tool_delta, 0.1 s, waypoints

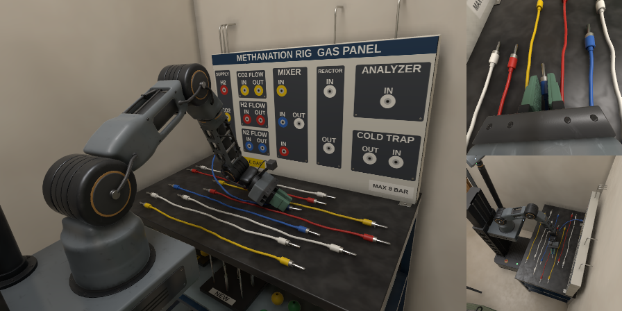R 113 463 783, 76 52 -39, -46 0 -89, 15. Base. Camera 485, -3 35 94, 100 10 0

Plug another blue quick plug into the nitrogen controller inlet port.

R498499501501499500486 B500500500
